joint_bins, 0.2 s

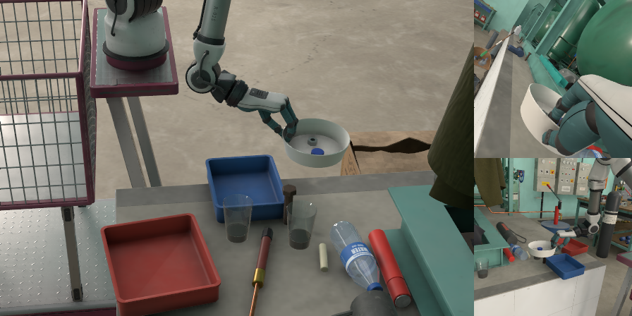R joints 46 42 -22 138 -46 -73 12, 604 -480 162, 43 -16 -89, 83 -31 45, 0, tips 17 40 124, 22 54 126, 3 51 124, -12 53 122. Camera 257 -2023 1102, 13 83 -54, 99 -14 2

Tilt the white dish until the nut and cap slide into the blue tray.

143 127 114 130 90 115 125 0 127 128 128 128 128 128 128 128 128 128 127 128
